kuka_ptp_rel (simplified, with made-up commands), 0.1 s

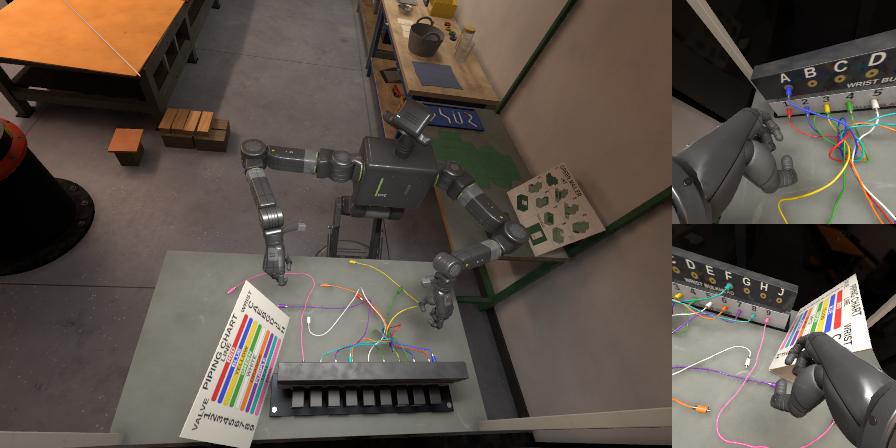R joints 94 97 -90 117 87 -51 39, 404 -400 1054, 6 35 -93, 98 -17 0, 14, tips 18 27 106, 17 68 107, 7 43 74, -10 40 66, -21 40 59. L joints 90 34 -89 103 57 -82 102, 530 93 1024, 3 -26 -97, -90 -43 9, 14, tips 18 -27 106, 17 -68 108, 6 -43 74, -10 -40 66, -21 -39 59. Torso joints 335. Base. Camera 866 -398 2057, -56 14 -81, 3 99 15

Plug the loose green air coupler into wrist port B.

L: PTP_REL {A1 -0.45, A2 1.14, A3 0.10, A4 0.67, A5 0.56, A6 2.47, A7 -4.11}
L: GRIP(14.1)
